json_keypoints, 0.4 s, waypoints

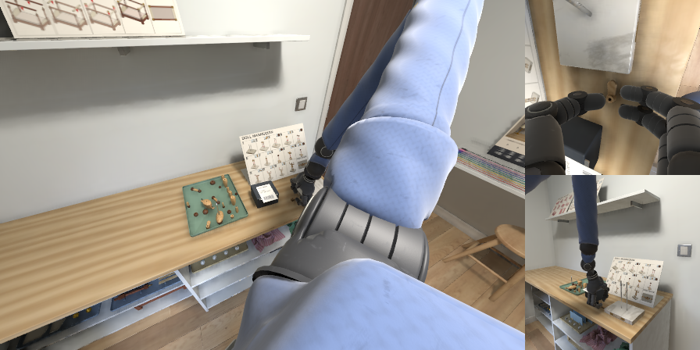R 303 -711 40, 27 -17 -95, -82 49 -32, 19, tips 0 -22 158, 15 20 160, -15 20 160. Base. Head -56 40. Camera 99 -80 724, 43 -63 -64, -83 -56 0
{"arm": {"points": [271.1, -691.5, 154.0, 319.3, -720.9, 46.4, 287.5, -702.0, 34.0], "thumb": [0.0, -21.7, 158.5], "index": [15.2, 19.8, 160.2], "middle": [-15.2, 19.9, 159.7]}, "base": [0.0, 0.0, 0.000], "head": [-0.981, 0.695]}

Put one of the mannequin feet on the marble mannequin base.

{"arm": {"points": [295.0, -699.4, 169.8, 329.4, -720.7, 54.9, 301.9, -691.1, 48.5], "thumb": [0.0, -21.9, 158.5], "index": [15.2, 20.0, 160.1], "middle": [-15.2, 20.1, 159.7]}, "head": [-0.978, 0.695]}
